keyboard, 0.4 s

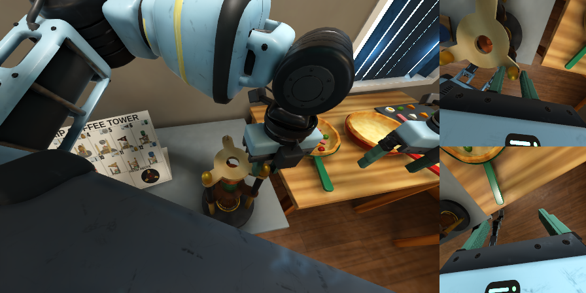R 418 313 190, 0 100 0, 99 0 -11, 104. L 100 284 163, 0 100 0, 99 0 16, 32. Base. Head 20 52. Camera 1355, 0 78 62, 100 0 0

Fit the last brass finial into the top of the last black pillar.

L> d7 r34 w35 k3 q1 l1
